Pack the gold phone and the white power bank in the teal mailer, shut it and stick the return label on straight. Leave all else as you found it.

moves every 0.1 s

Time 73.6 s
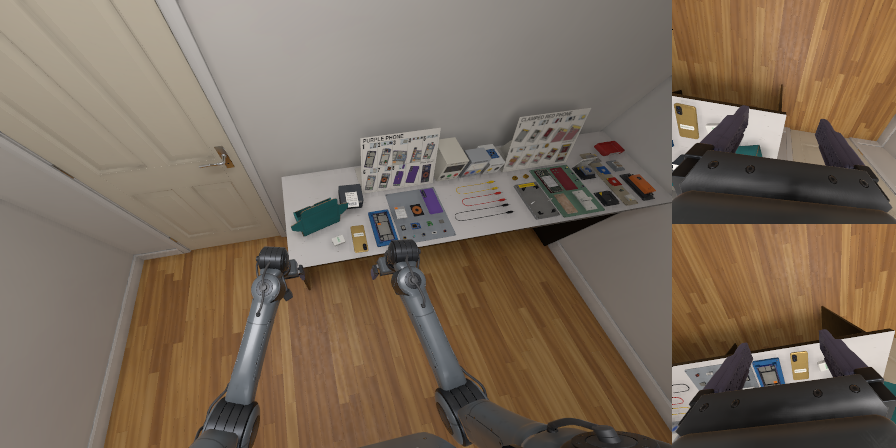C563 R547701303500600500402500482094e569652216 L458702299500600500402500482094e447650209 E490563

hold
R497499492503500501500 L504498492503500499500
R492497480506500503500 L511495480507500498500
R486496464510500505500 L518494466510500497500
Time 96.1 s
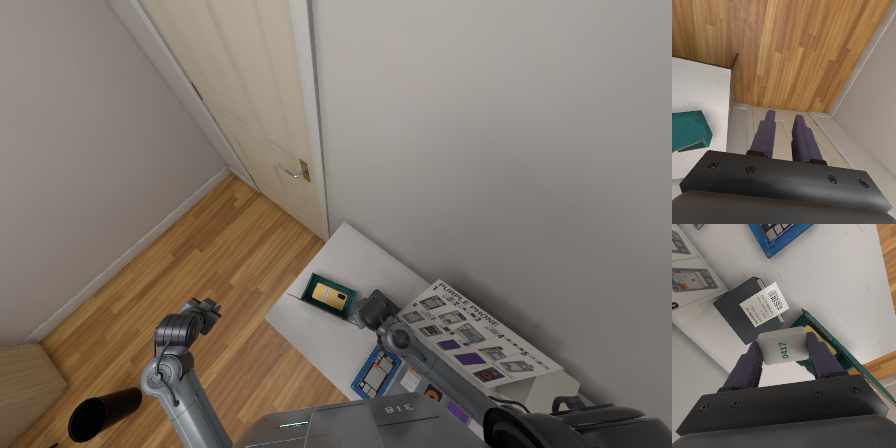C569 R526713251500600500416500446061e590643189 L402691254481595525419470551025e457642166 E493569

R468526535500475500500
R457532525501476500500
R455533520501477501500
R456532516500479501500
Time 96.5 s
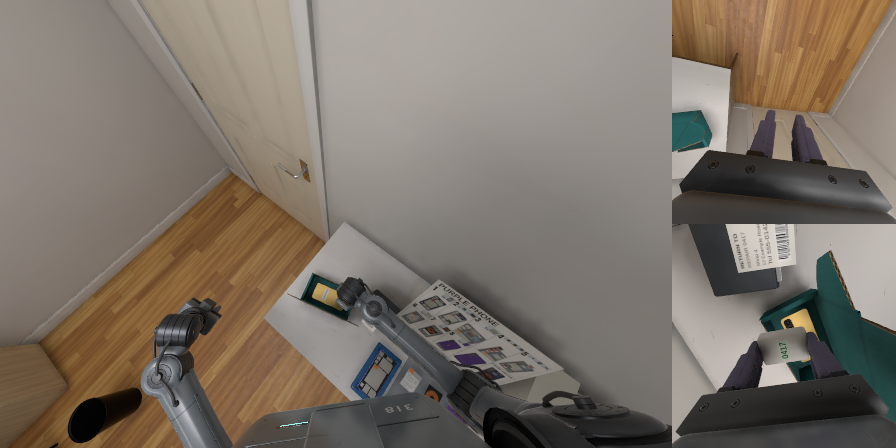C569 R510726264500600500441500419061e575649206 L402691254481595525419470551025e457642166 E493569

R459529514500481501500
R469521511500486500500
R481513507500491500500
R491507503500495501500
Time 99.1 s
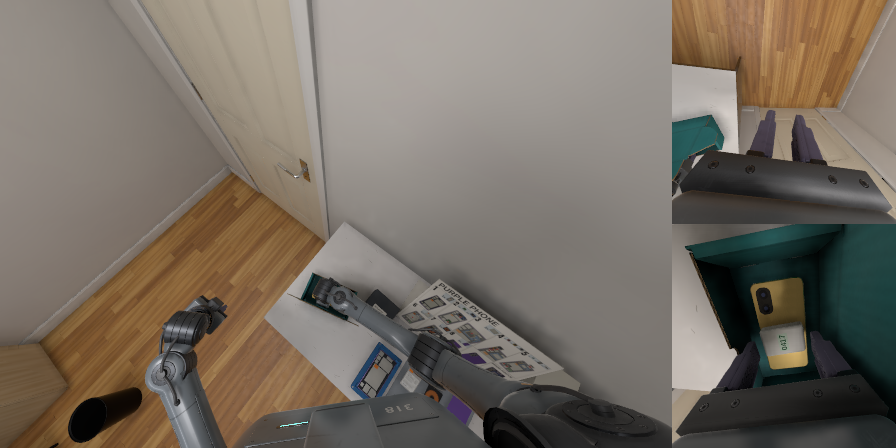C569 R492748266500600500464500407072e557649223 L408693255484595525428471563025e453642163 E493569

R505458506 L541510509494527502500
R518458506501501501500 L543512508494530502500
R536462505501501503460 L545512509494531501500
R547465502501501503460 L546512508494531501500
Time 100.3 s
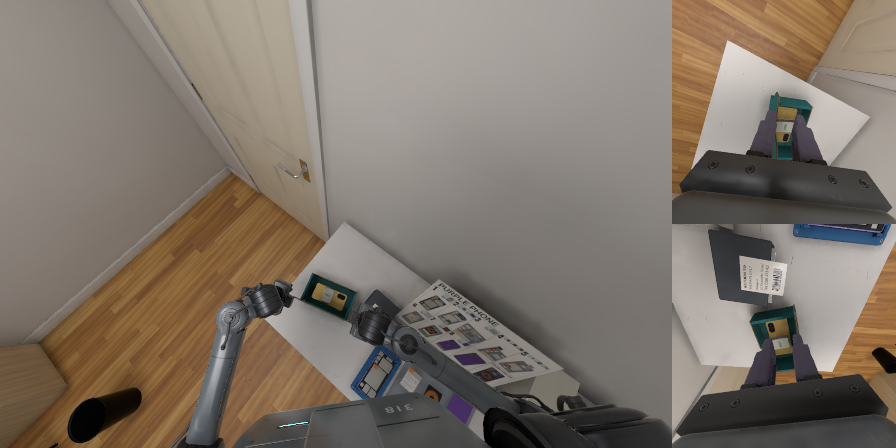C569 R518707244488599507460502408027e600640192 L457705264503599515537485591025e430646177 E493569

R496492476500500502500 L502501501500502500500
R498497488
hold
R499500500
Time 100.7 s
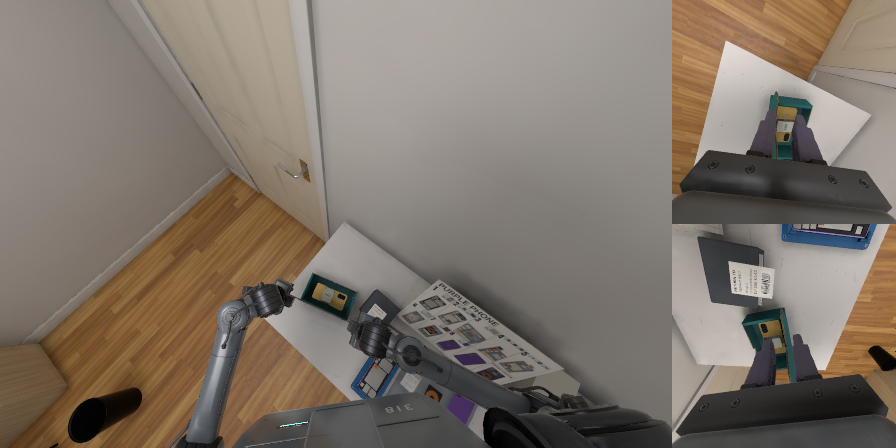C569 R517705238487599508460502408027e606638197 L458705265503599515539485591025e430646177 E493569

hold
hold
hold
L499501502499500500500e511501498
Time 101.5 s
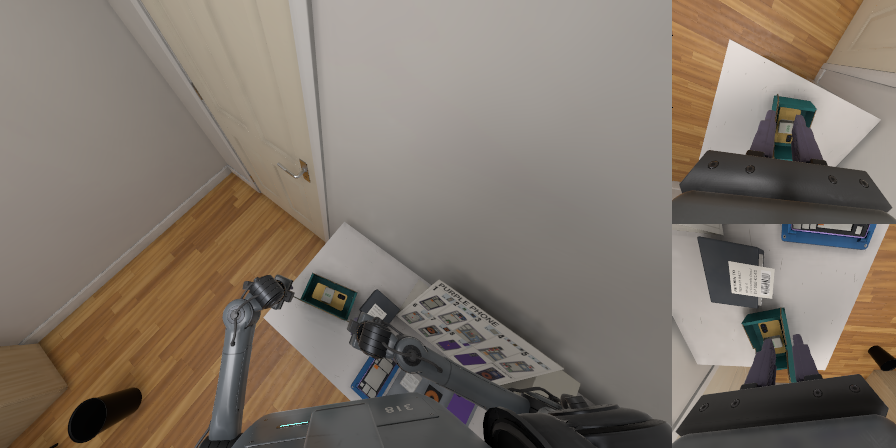C569 R517705238487599507460501408027e606638196 L457709266504600506538493592025e442648177 E493569

L503510493491501497500e531499503
L503508493493501497500e523499502
L502504495496501498500e512499501
L501501498498500500500
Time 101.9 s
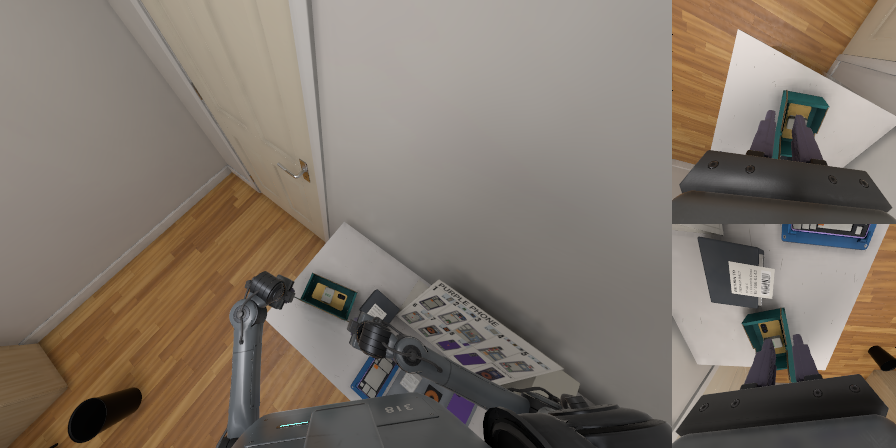C569 R517705238487599507460501408027e606638196 L458712263508600497539500592025e453647178 E493569

hold
hold
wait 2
R499501501
R498502502
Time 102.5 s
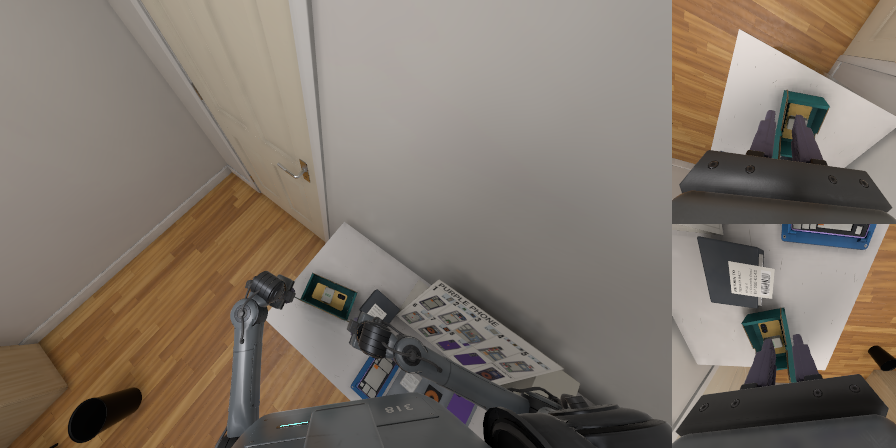C569 R517706238487599507460501408027e605638196 L458712263508600496539500592025e453647179 E493569

R497504503e493503495
R498505504500500499500e489504491
R499507502499500498500e486504490
R500508501499500498500e486504491
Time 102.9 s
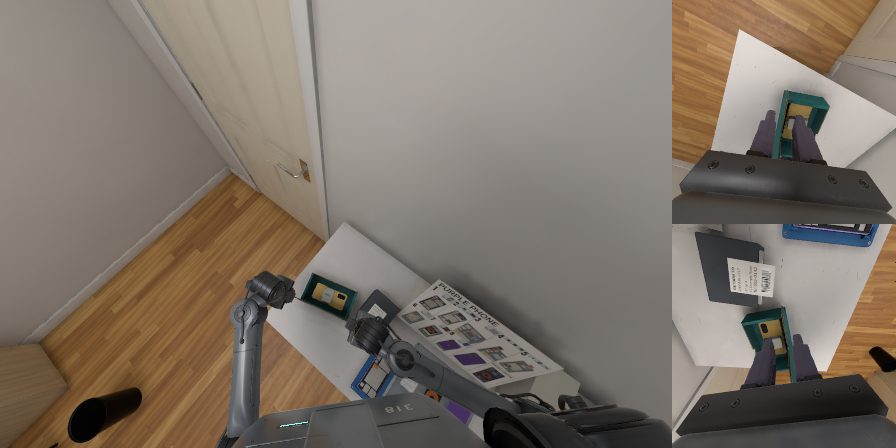C569 R516708239488599506460501408027e601640192 L458712263508600496539500592025e453647179 E493569

R502508501499500498500e486504492
R504507498498500498500e488503493
R504506497498500498500e490502495
R504505497499499498500e492502498 L500500500
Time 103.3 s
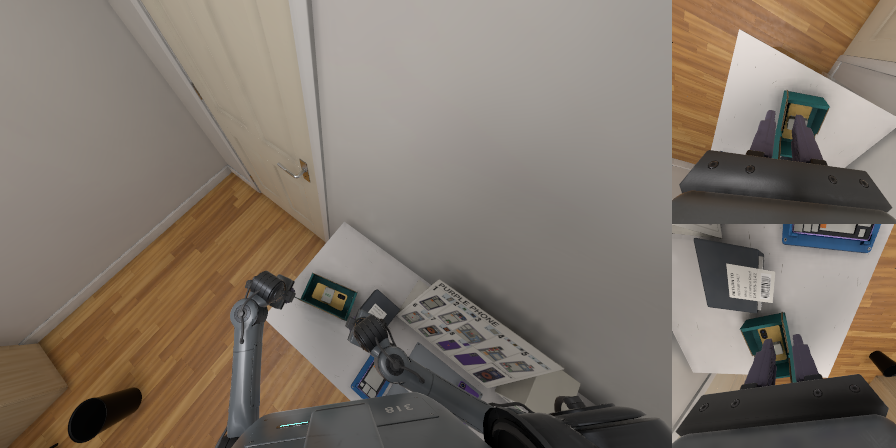C569 R517711239491599504460500408027e595641188 L458711263508600496539500592025e453647179 E493569

R502503497e495502500
R501501499500500499500e498501501
R500500500e500500502
Re500500501
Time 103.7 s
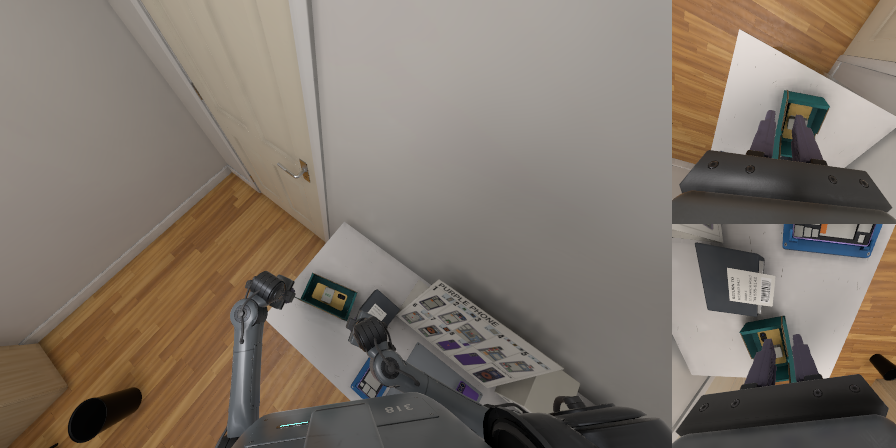C569 R518712238492600503461500408027e593641188 L458712263508600496539500592025e453647179 E493569

hold
R500502500 L500501500
R499509501500501500500 L500508500
R498516501 L500517500
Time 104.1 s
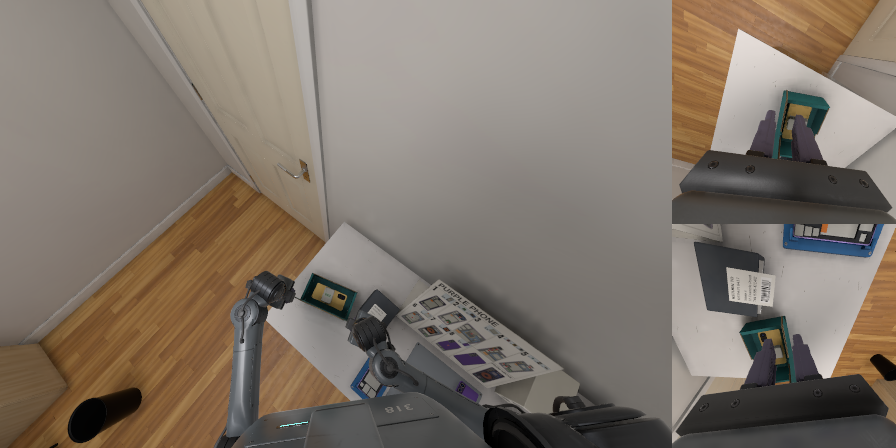C569 R518713238492600504460500408027e592641186 L458713263508600496539500592025e451648179 E493569

R498520500 L500521499
R499521501 L502521500
R499519501 L502519500
R498516501500500500483 L501515500500500499483
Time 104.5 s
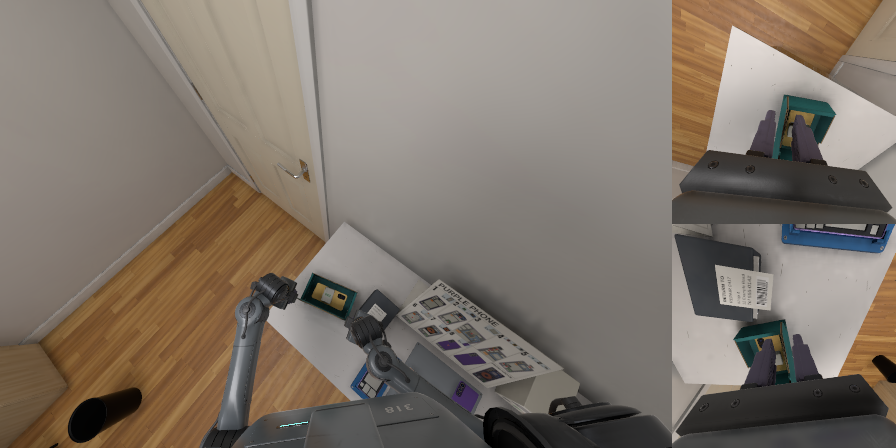C569 R517722239492600503460500408027e585641181 L459722263508600496539501592025e444648180 E493569

R499509500 L501509499
hold
hold
hold
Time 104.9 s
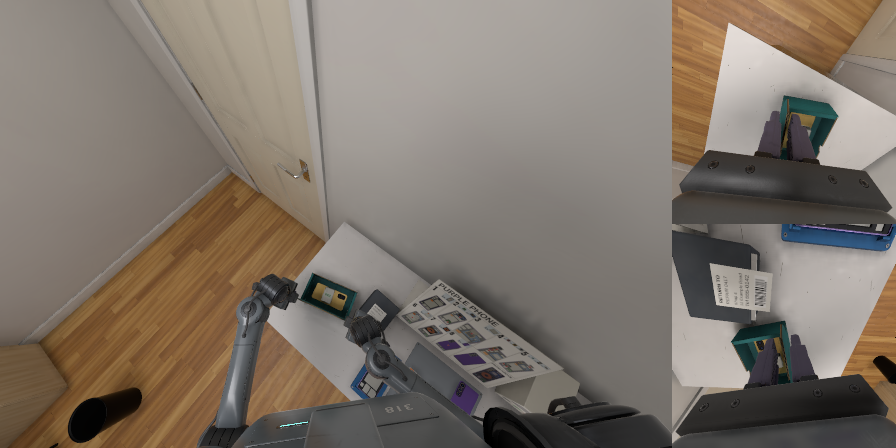C569 R517724239492600503460500408021e583642180 L459724263509600496539500592014e443648181 E493569

hold
R500500500500499500500 L500500500500501500500
R501500502500493501500 L501500502500507500500
R502500504500486501500 L502500504500514500500
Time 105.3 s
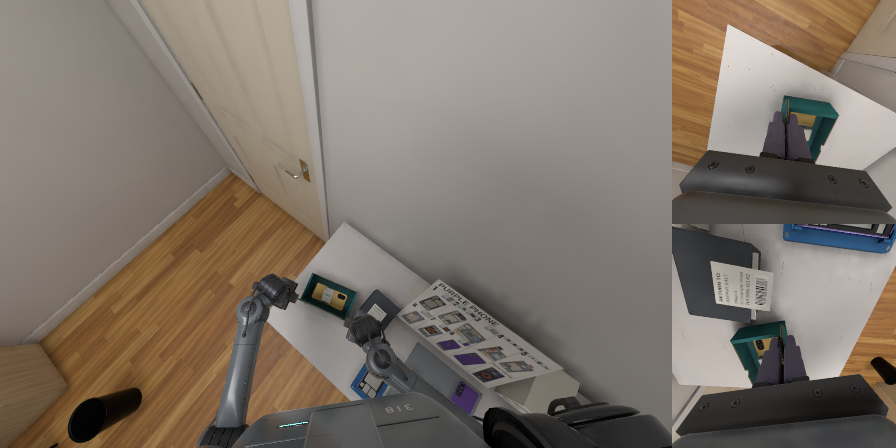C569 R517724239491600503464500407009e584641180 L459725263508600496543500590007e443649181 E493569

R502500506500481501500 L503499506500519499500
R501500507500479501500 L504499506500522499500
R500500507500478501500 L505500505499522499500
R500500507500477501500 L504500505499522499500
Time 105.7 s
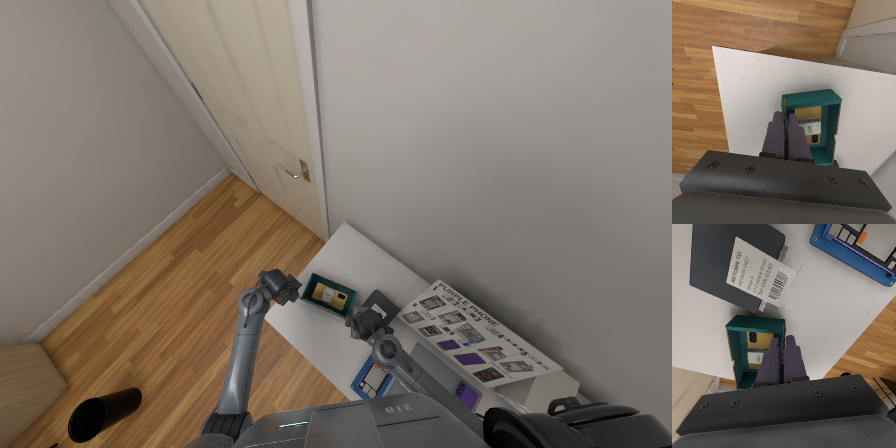C569 R517724241490599500495499400009e584642181 L461724265508599493569500573008e443650187 E493569

R500500507500477501497 L505500504499523499500
R499500507500477502500 L506500504499524499500
R497500508500474502500 L508500504499526499500
R496500508500470502507 L509500503499529499500
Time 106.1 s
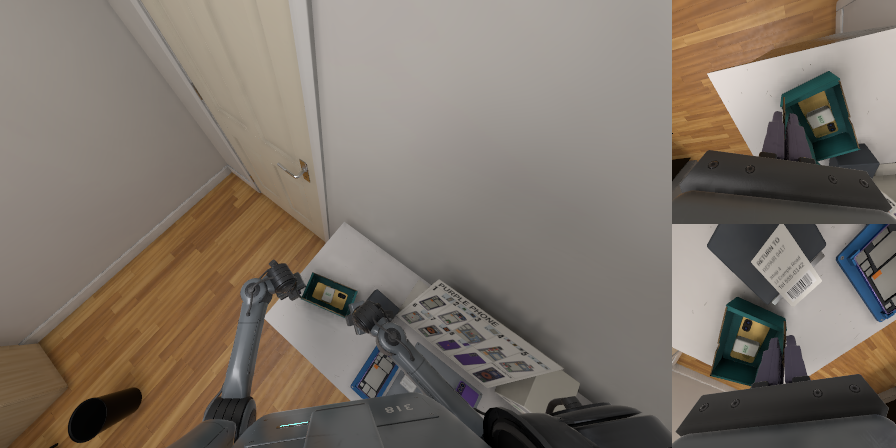C569 R517725244489599496531499405010e581643182 L463724267505599489590500543008e443650194 E493569

R495499509499468502500 L509500503498532499500
R494500507498467502505 L509500502497533499500
R493500508498466504500 L510500500496533500500
R492500507496467504500 L510500499495533500500e511500516
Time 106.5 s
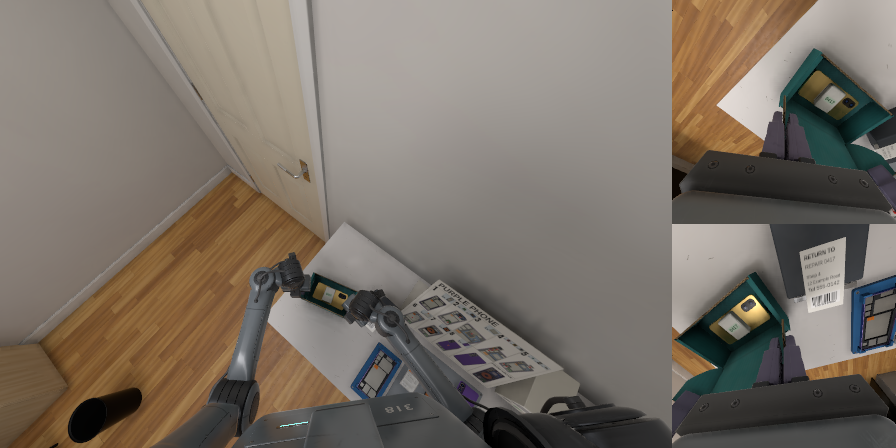C569 R515725248489599488573500432009e573646187 L467724268499599484600500495008e444650203 E493569

R492499505494469504500 L509500498493531501500e514499513
R492499504493472504500 L508500497492528502500e513498514
R495500503495483503500 L505500498495516502500e508498509
hold
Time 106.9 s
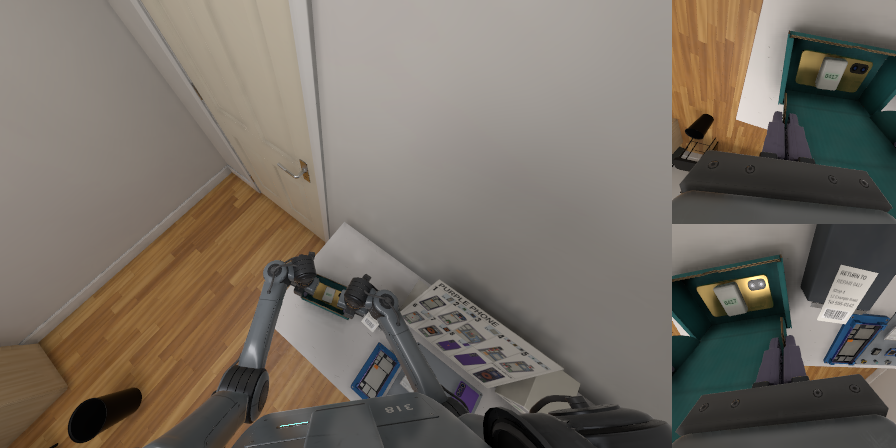C569 R512724250491597476594500465008e559647191 L470724267489597477590500457007e449650208 E493569

R499500499 L501500499
R500500500500500500500 L500500500500500500500
hold
R500500500500499500500 L500500500500501500500
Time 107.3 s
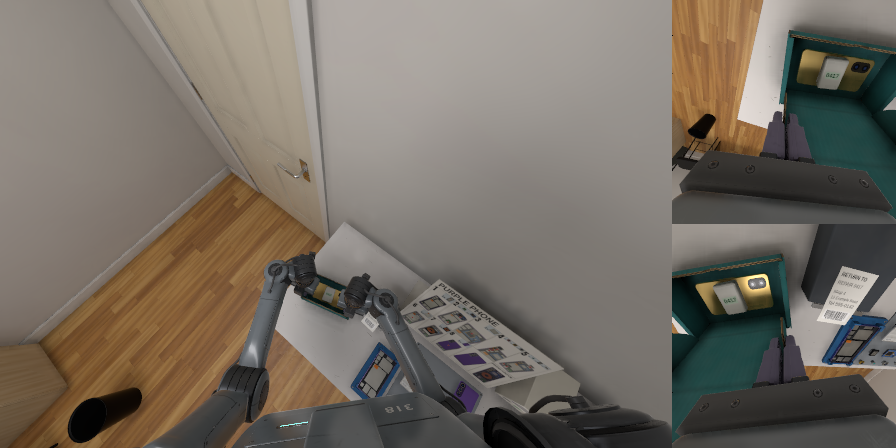C569 R512724250491596475594500465008e559647191 L470724267488597477590501457007e449650208 E493569

R498500500498495501500 L503500499498506501500
R497499501497493501522 L503500498497508501522e503500502
R499498500500501500500 L500499500500499500500
R503497499504513498500 L497497501504487499500
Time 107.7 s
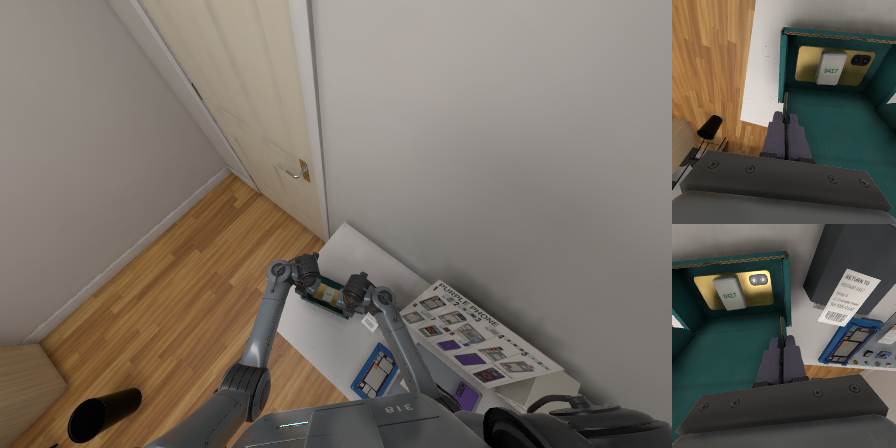C569 R512724250491596473595500469008e557647192 L470724267486596476588501453007e450650208 E493569

R507494497507525496500 L495495502507476497500
R509490496508533495500 L492491503508469497500
R511484494506539496500 L489485503507463499500
R511476493505542497500 L489480504506460500500
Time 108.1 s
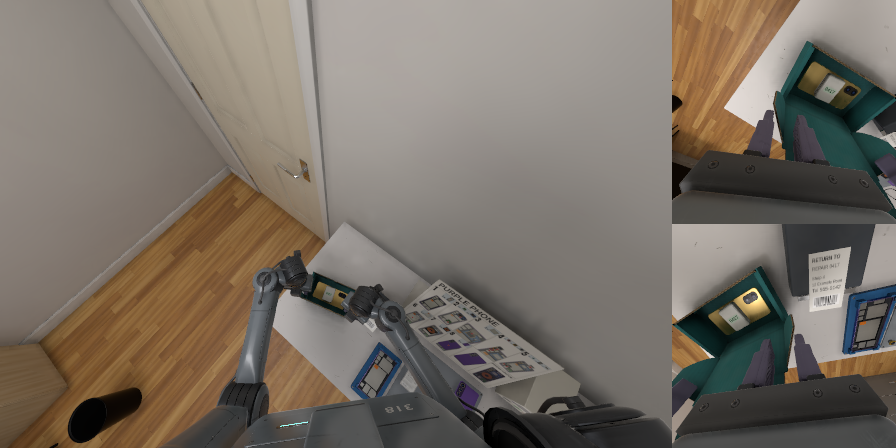C569 R515719248489599488571499429030e571645184 L467720268499599483600500496029e450650199 E493569

R509466493503539499500 L493478505505461501500
R505462495502532501500 L498480506503467501500
R502476498501518501500 L499488505501482501500
R501492501501506500500
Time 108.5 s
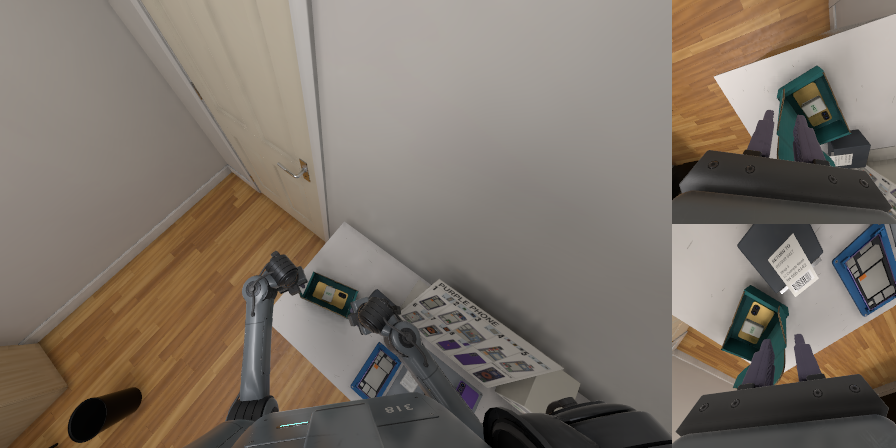C569 R518706246485599497531502405030e579640176 L465712271505599489591500541029e456649193 E493569

R500500501e497502503 L500500500500500501500
Re493503504
Re490504505
Re489505507
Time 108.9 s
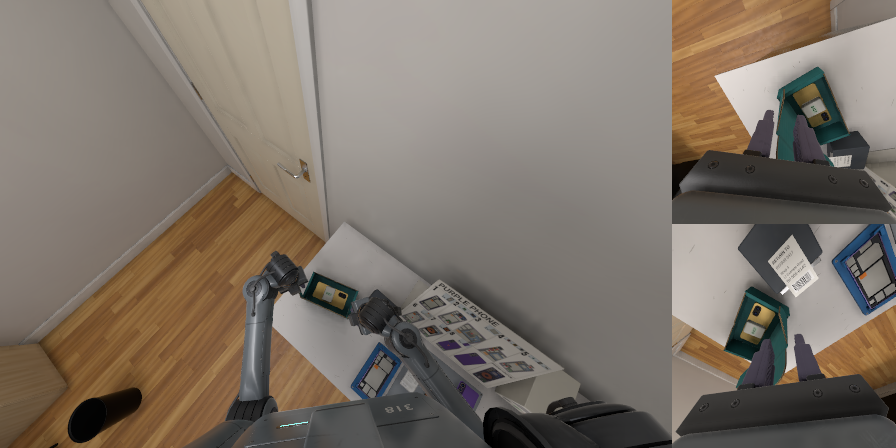C569 R518706246485599498530503405030e580640176 L465712271504599489591501542029e456649193 E493569

R499495500500502501500 L502503503500497500470
R497472501502513503500e486498492 L513512512502486501500
R488455503503524504500e494496490 L523523518503475503500
R469463506500528501500e502508519 L525531519504471504500
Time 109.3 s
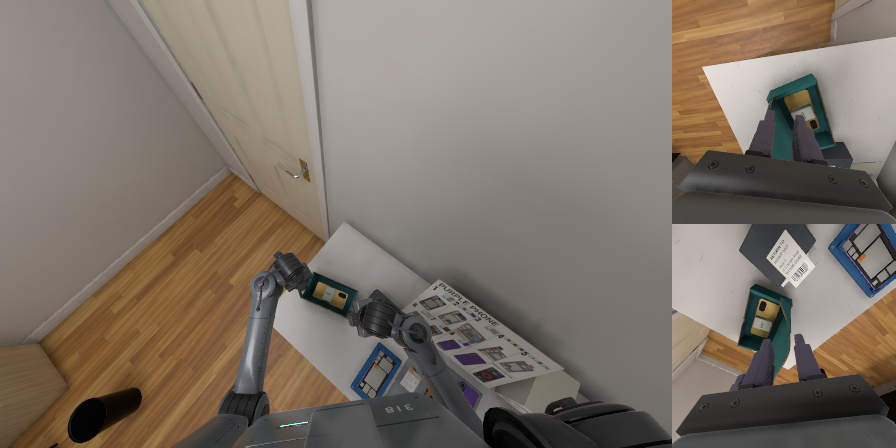C569 R515695247482598504512506401030e577640175 L471717275503600491581502559020e448650197 E493569

R452480507497528497500e497520549 L524534520504470503500
R444493508495527494500e479522559 L521534520504471502500
R449502506494525492500e464517551 L519531518504474502500
R467511503494520491500e469509535 L514523512504480502500
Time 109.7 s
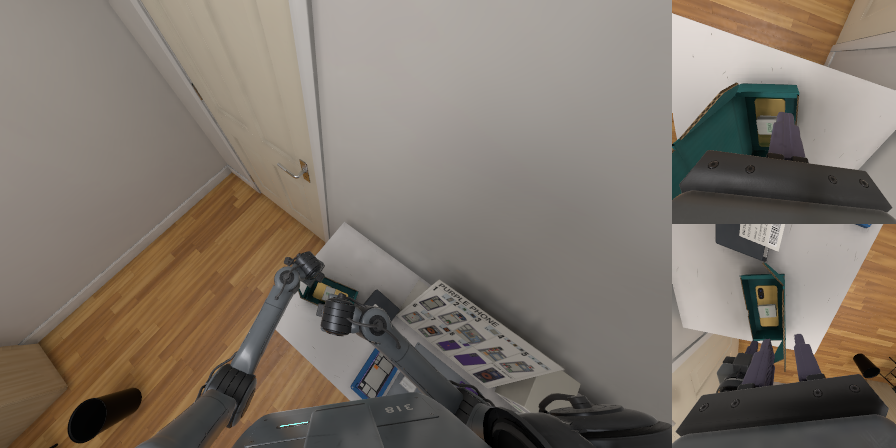C569 R494690250492600504472501404030e570649197 L480732283501600497550502587000e441650208 E493569

R486515501496513492500 L510514508503487501500
R498510499498506495500 L506507503
hold
L499500500500500500500
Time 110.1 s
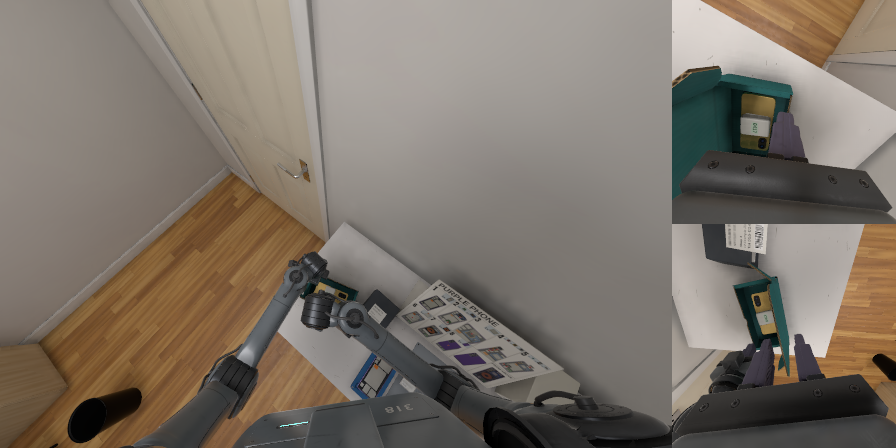C569 R490694250501600500461501408030e565650203 L483736285500600500539500592000e442649211 E493569

L500500500
hold
hold
R503510503498500501500 L502509501
R505519506497500502500 L503518502e506499508
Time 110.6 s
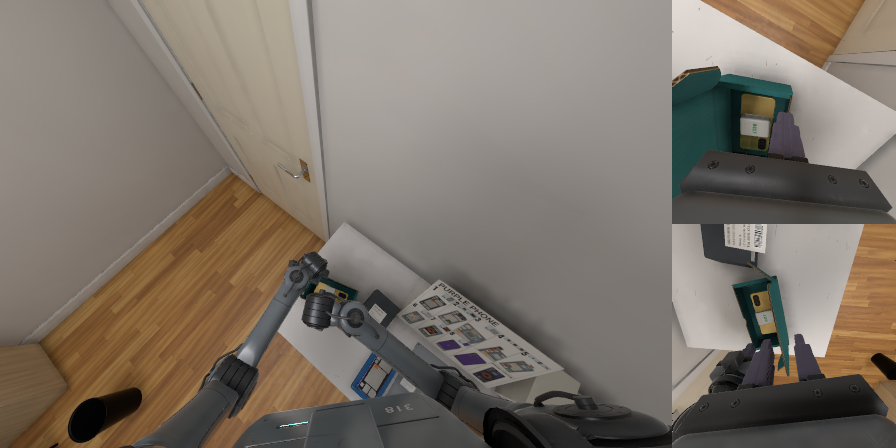C569 R491696251500600499461499408030e565650203 L483737285500600500539500592000e442649212 E493569

R504523505498500501500 L503517502
R502524502499500500478 L502511501
R500524500500500500500 L500508501
R499521499 L500508500
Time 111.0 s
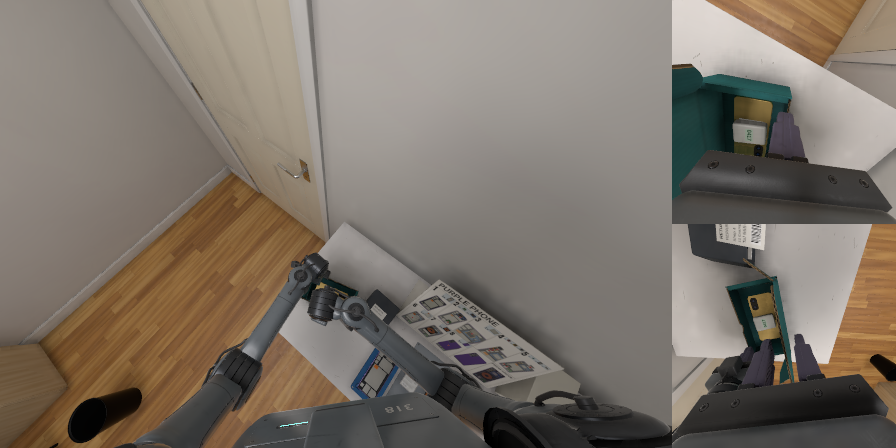C569 R492707252499600497461497408030e567650205 L484743286500600500539500592000e444649215 E493569

R500512500
R500504499
R497502490496500502497
R493503482491500504500
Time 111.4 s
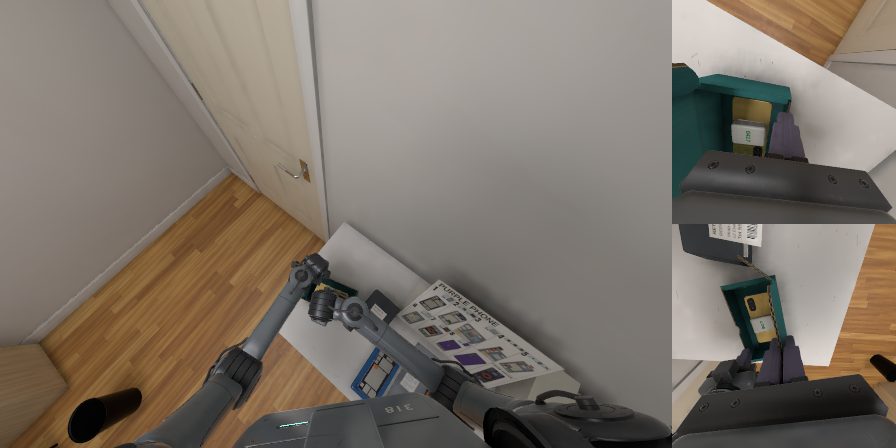C569 R491710250498600495461495408007e567650204 L484744286500600500539500592000e444649215 E493569

R491506478489500504500
R491509478489500504500
R492511479489500504500
R493512481490500504500
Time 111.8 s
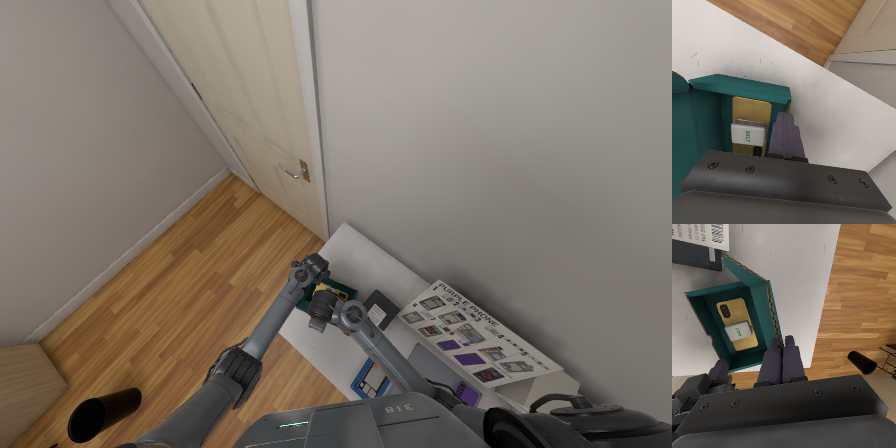C569 R487711242491598480462478410007e557648194 L484744286500600500539500592000e444649215 E493569

R496510488494500502500
hold
R500504499499500500500
Re503500499
